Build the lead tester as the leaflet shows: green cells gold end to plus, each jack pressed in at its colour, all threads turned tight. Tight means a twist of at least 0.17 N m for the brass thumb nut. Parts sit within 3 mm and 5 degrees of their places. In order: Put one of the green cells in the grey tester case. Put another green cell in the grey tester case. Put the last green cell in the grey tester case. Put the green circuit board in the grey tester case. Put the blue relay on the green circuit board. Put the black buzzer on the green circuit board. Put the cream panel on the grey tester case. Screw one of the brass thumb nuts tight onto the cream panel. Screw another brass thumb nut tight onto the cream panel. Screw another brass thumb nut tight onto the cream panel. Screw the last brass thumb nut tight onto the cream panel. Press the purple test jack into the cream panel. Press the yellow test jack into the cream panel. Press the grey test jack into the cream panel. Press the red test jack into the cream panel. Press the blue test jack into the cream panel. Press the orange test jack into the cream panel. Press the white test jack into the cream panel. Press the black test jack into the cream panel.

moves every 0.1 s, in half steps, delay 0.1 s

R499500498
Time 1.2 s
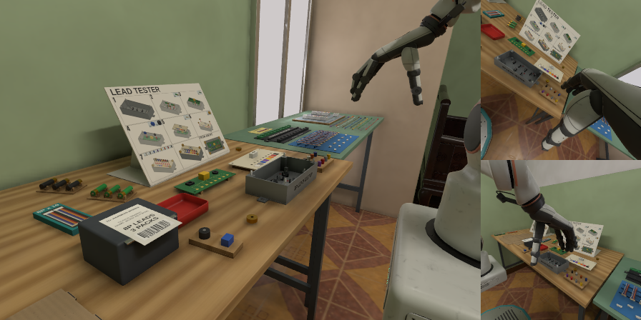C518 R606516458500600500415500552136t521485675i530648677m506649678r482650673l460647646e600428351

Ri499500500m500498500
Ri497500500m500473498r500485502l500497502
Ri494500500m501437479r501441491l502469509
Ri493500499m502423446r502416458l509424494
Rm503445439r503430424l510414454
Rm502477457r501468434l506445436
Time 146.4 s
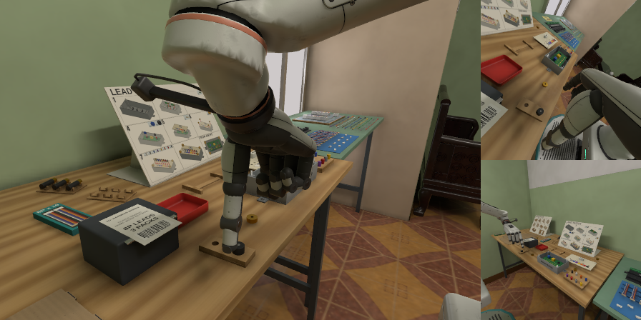C518 R506554352503600506548493588099t521485675i521648676m509562605r486557594l470555585e593465319

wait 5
R500500500t500508501i500490502
R500502500t500514501i500484502
Rt500515501i500484501
R503502501t500512500i500488500
R501504502t500512500i500489500
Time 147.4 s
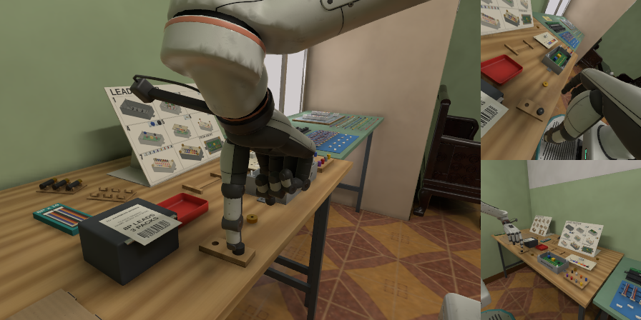C518 R506555352503600506548493588073t522501677i521629678m509562605r486557594l470555585e593465319

R501504502t500513500i500488500
Rt500513500i500488500
R503502501498500501500t500511500i500488500
R501504502t500510500i500488500
R501504502t500510500i500488500
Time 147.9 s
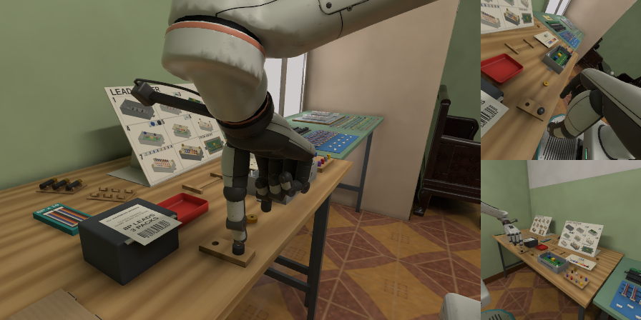C518 R506556352503600506548494588045t522520677i521610678m509562605r486557594l470555585e593465319

R500504500t500509500i500488500
R502504499t500509500i500495500
R503504501t500510500i500494500
R501504502t500502499i500495499
R501504502t501512497i502482496m500500497r500500497l500500497
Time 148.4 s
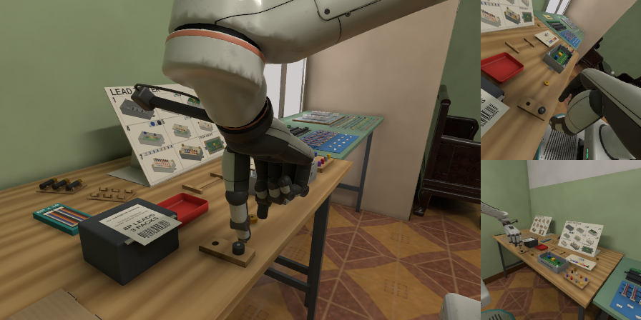C518 R506558352502600506548494588025t522533677i522598678m509562605r486557594l470555585e592465319

Rt500503500i500499500m500500501r499500500l501500500
R503502501t500508499i500494499m499500500r500500499l500500499
R501504502t501518496i502485496m500500497r500501497l500501497
Rt499499501i499502501m500500501r500500501l500500501
R501502502t499493502i498510502r500500502
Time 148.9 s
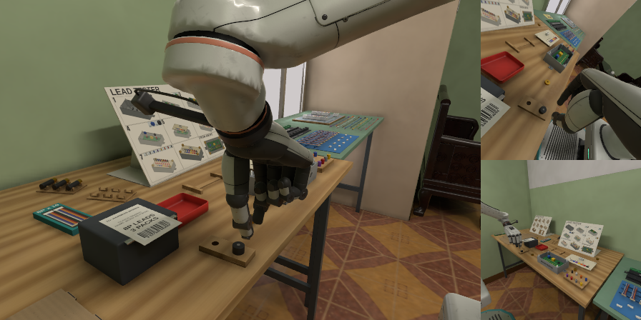C518 R505559352503600506548494588002t523548674i524582675m509561602r486557591l469556582e592465319

hold
R503502501
R502502499
hold
R501500502497500499500
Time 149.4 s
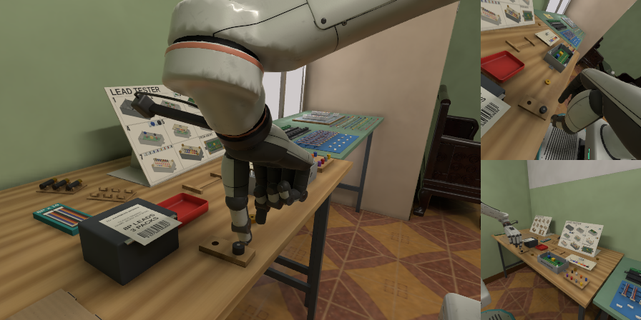C518 R505560352503600506548494588021t521536676i521596678m509562606r486557594l470555585e591465319

R501500502
R501502502
hold
hold
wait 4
R490514510
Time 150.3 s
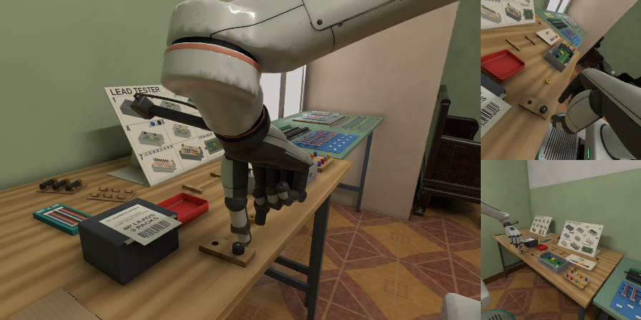C518 R505560352503600505548495588021t521536676i521596678m509562606r486557594l470555585e591465319

R478530519503498501500
R477542517
R484544513
R493538508
R499526503
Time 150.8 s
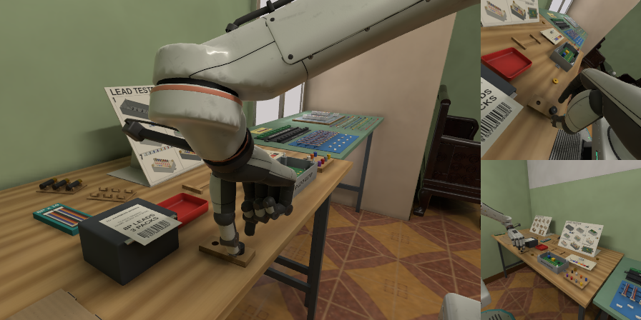C518 R500570356503600506547493588021t521536676i521596678m509562606r486557594l470555585e583468319

R503510501
hold
hold
Ri500498500
Ri500496500
Ri500496500
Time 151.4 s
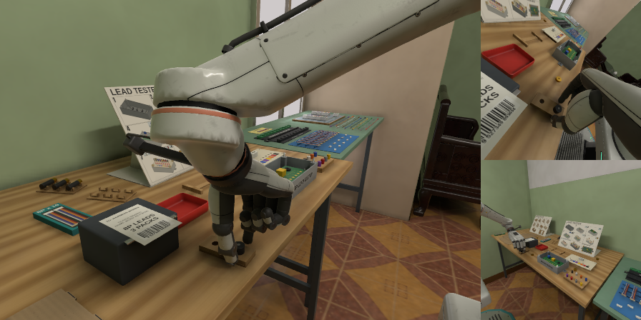C518 R500572356503600506547494588021t521536677i521595678m509562606r486557594l470555585e583468319

Ri500496500
Ri500496500
Ri500496500
Ri500495500
Ri500498500
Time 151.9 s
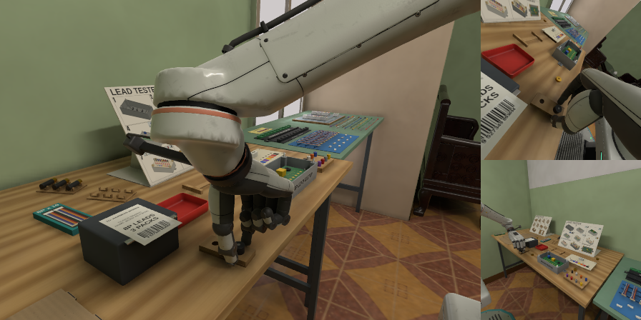C518 R500572356503600506547494588018t521536677i522590678m509562606r486557594l470555585e583468319

Rt500505499i500497499m500500499r500500499l501500499
Rt501508499i501495498m500500496r500500496l501501497
Rm500499495l501500496
Ri501495499m500500495r500500496l501500496
Rm500500495r500500496l500500496
Rt500505499l500501497
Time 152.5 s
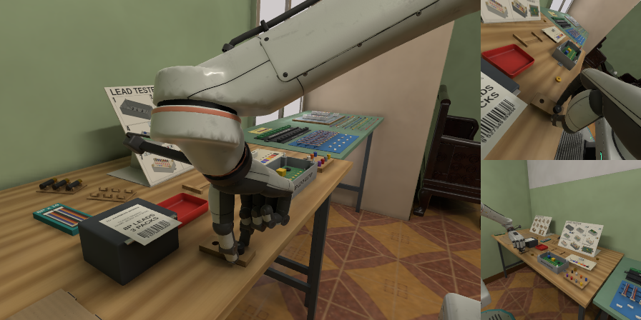C518 R500572356503600506547494588013t522539676i523585677m509562600r486557589l470556580e583468319

Rt500506499m500501496r500501497l500501498
Ri500497499r500502498
hold
hold
R503502501
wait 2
R503500501t500503500i500498500
Rt500499500i500499500
R503498501i500501500
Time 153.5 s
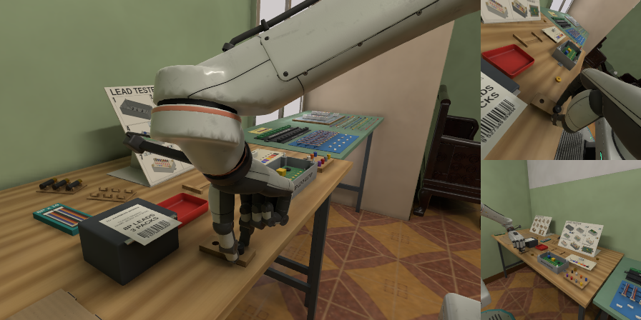C518 R500572356503600506547494588013t521539677i522584677m509563595r486559585l470557578e583468319

Rt500498500i500502500
R499496498t500498500i500503500
R496494497t500497500i499504500
R497496499t500496500i499508500m500500503r500500503l500500502
Rt500499500i499508501r500498504l501498504
Ri499507501r500499506
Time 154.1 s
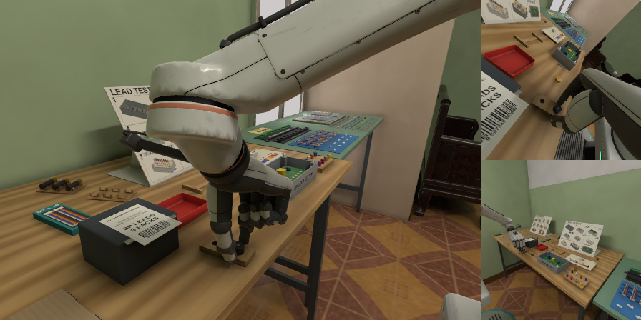C518 R500571356503600506547494588020t521535677i522591677m510563597r486558587l469557579e583468319

Rm499500503r500499504l501499503
Rt500501500m499500503r500500503l500500502
Ri500501500m499500503r499500502l500500502
Rm500500503l500500502
Rm500500503r500500501
Rm500500503r500500501
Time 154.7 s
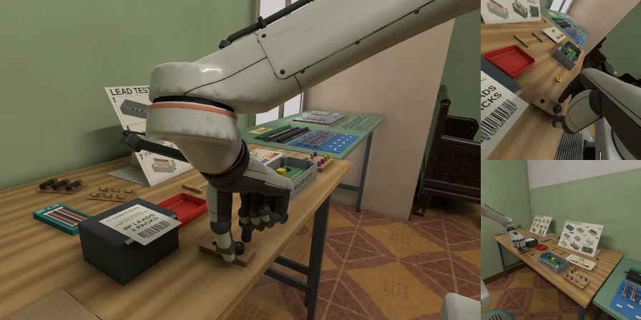C518 R500571356503600506547494588022t521536677i522597678m509562604r486557593l470555584e583468319

hold
Rm500500502
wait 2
Rt500505500i500494500
R504498503
Rt500505500i500494500
Rt500504500i500494500
Rt500504500i500494500
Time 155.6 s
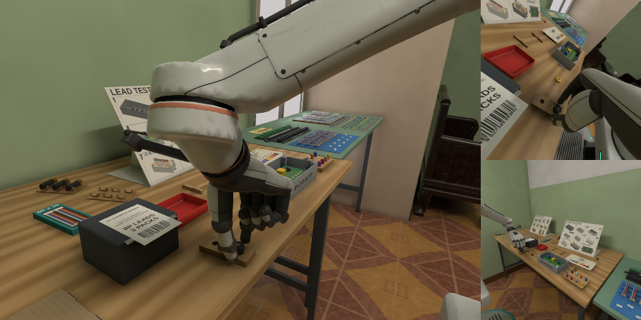C518 R500571356503600506547494588012t522542677i522590678m509562605r486557594l470555584e583468319

Rt500504500i501494500
Rt500504500i501494500
Rt500504500i501494500
R503498501t500505499i500494498m500500499r500500499
R503484501t501516495i502484494m500500496r500501497l501501497
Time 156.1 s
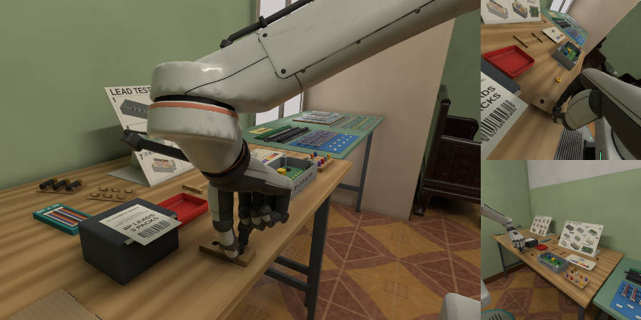C518 R500571356503600506547494588007t522545677i523584679m509562605r486557594l470555584e583468319

R503464501t503528490i505474489m500499495r500500496l501501496
R505438509500502500500t504534487i506468486m500500495r500500496
R510424522m500500495r500500496l501501496
R521430550500502500500t505534487i504466485m500500496r500500496
R533446576500502500500m500500496r500501496l501501497
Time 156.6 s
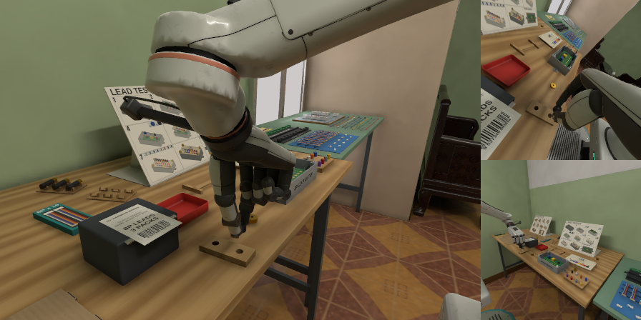C518 R501557359502600506548494588004t520547676i523583678m509562598r486557588l470557579e589466320

R540468592500502500500m500500496r500501496l500501497
R542488600500504500500
R544498604t506534487m500500496r500501496l500501497
R544500604502502499500
R544500604504502500500m500501496r499501497l500501497
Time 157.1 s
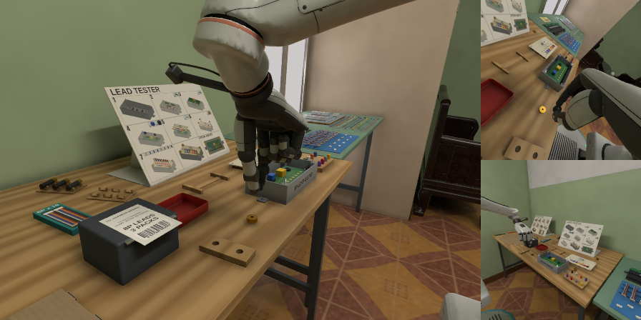C518 R511551385503600504550495587004t520547676i524583678m509562593r486559582l470558575e595465324

R543500602504504500500
R543498602t507534487i505467485m500501498r499502498l500501499
R543498602
R543500602502504499500
R543500602
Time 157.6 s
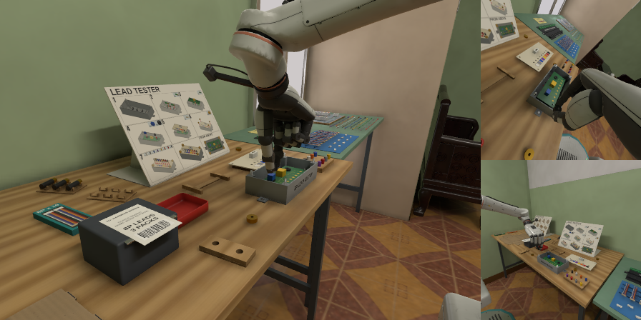C518 R523551414503600504552495586005t521547676i522583678m509564589r485560580l469560572e595465329

R542500605504502500500
R543500602504502500500
R542502600504504500500
R539508595
R532524578
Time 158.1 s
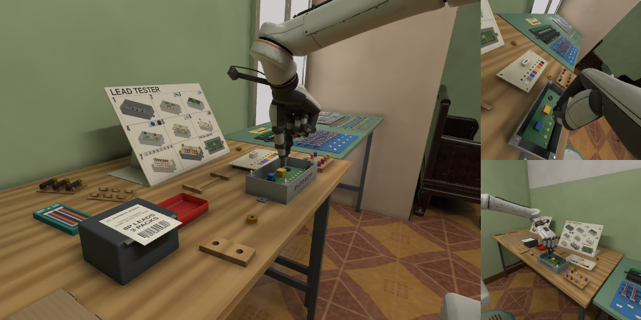C518 R534552442503600504554495584005t521547676i522583678m509564589r485560580l469560572e591468339

R524536555503502501500
R515538531
R507532512
R500520500
R499506498
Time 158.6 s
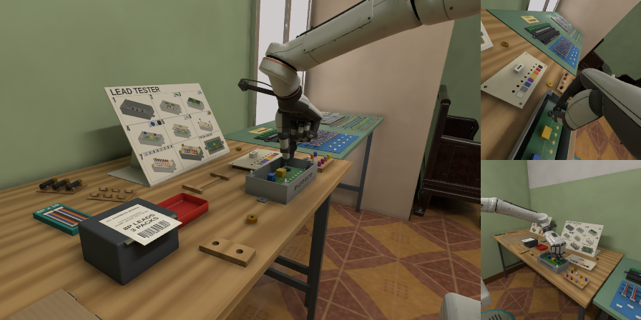C518 R538560452503600504555495583005t521547676i522583678m509564589r485560580l469560572e589470344

hold
hold
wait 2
R501498497
hold
hold
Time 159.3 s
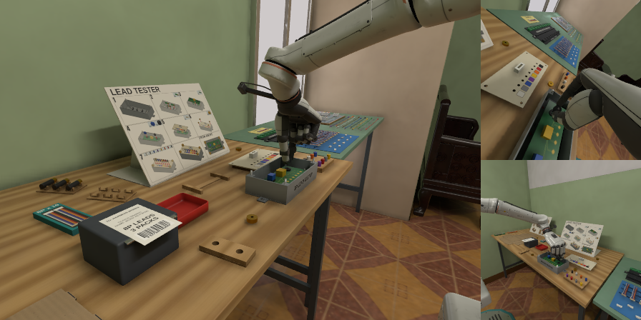C518 R538561452503600505555494583005t521547676i522583678m509564589r485560580l469560572e589470344

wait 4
R498506497499500498500
R494512494
R496512497
R503506501
R506504499
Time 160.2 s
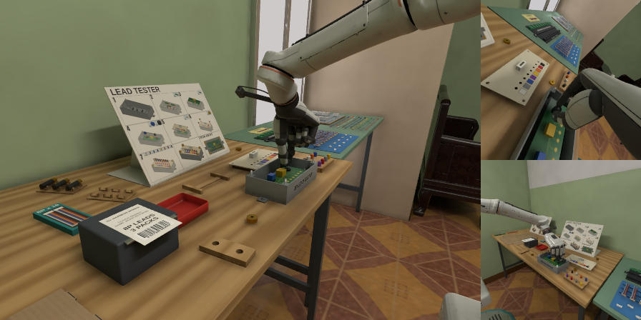C518 R537563452504600504555494583005t521547676i522583678m509564589r485560580l469560572e588470345

hold
R502500499
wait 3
R504500500
R504502500t507535487i506468486
R504504500
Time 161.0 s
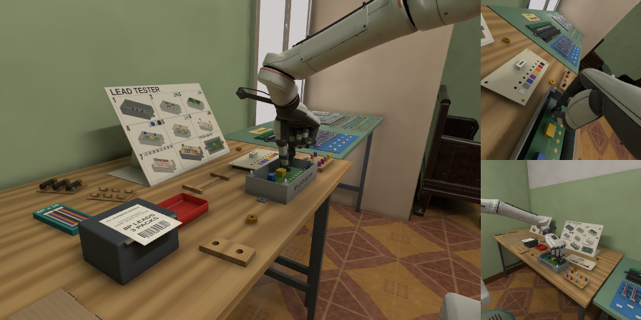C518 R538564452504600504555494583005t521547676i522583678m509564589r485560580l469560572e588470345

R504504500
hold
hold
hold
R502502499
hold
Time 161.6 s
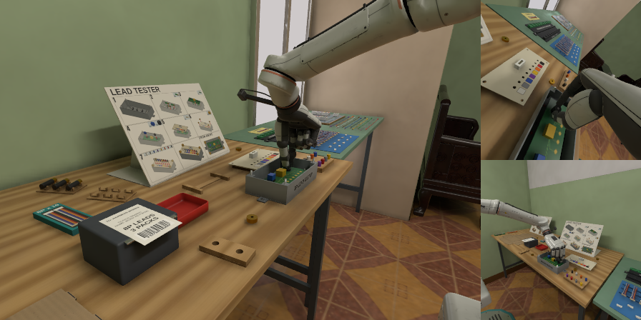C518 R538565452504600504555494583005t522547676i523583678m509564589r485560580l469560572e588470345

R503502501
hold
hold
hold
R501504497
R501508497
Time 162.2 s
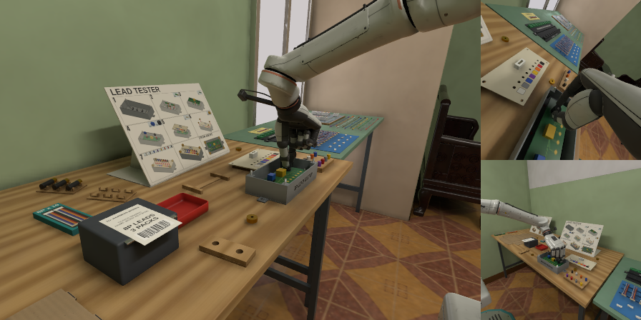C518 R538565452504600505555494583005t522547676i523583678m509564589r485560580l469560572e588470345

hold
hold
R501500497
R501494497
R499488498
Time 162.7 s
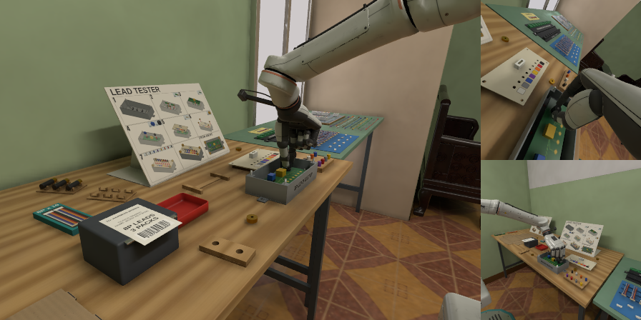C518 R538565452504600504555494583005t522547676i523583678m509564589r485560580l469560572e588470345

R499484498
hold
R502494499
hold
R502498499
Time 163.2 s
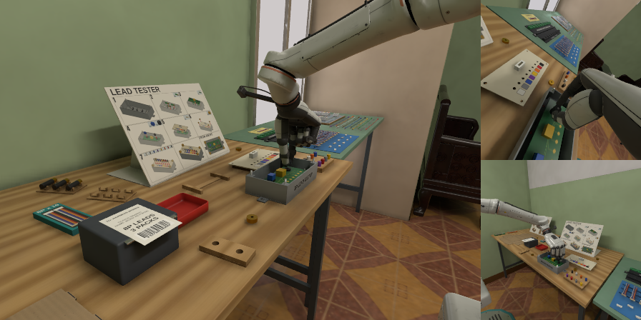C518 R538563452504600504555494583005t522547676i523583678m509564589r485560580l469560572e588470345

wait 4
R496498497499500498500
R494500497
R496502497
R503504501
R504502500
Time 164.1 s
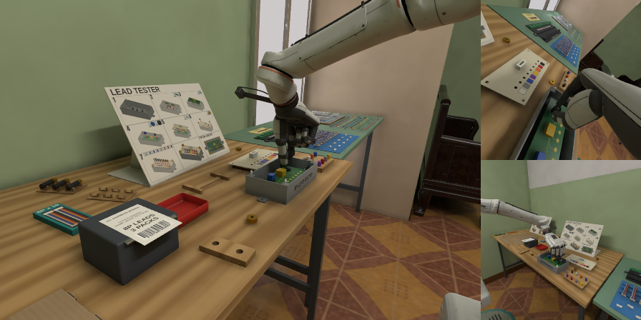C518 R537563452505600504555494583005t522547676i523583678m509564589r485560580l469560572e587470345

R504502500
hold
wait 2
R503500498
R504502500
R504504500
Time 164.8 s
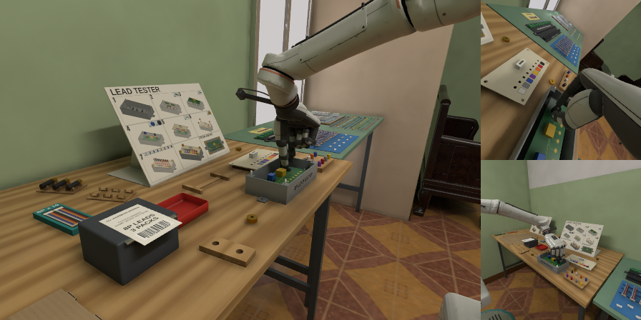C518 R538564452505600504555494583005t522547676i523583678m509564589r485560580l469560572e588470345

R503504498
hold
R502500499
hold
hold
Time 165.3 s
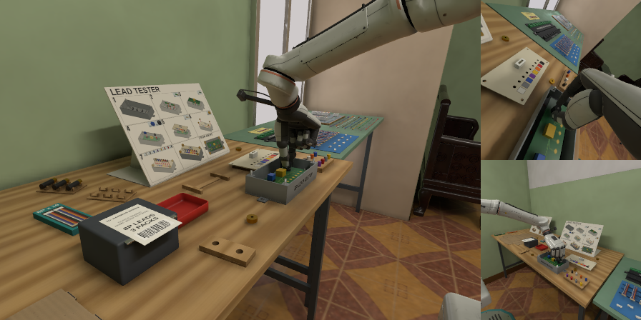C518 R538565452504600504555494583005t522547676i523583678m509564589r485560580l469560572e588470345

R502504499
R502508499
hold
hold
R503508496t507539483i506463482
